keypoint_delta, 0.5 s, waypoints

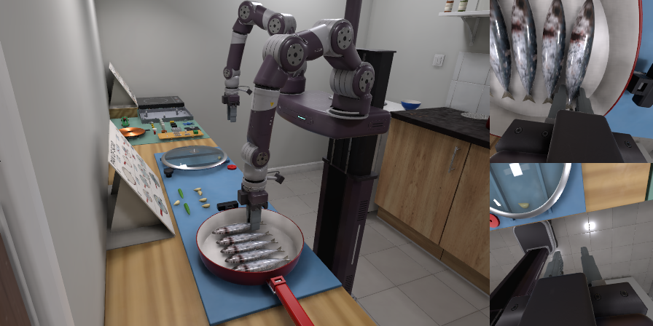R -56 406 1531, 1 100 0, -36 1 93, 35. L 37 537 806, 0 100 0, -34 0 94, 20. Base. Camera 577, 1 39 92, 100 -2 0

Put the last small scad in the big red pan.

L501511501494501513504501484 B500500500
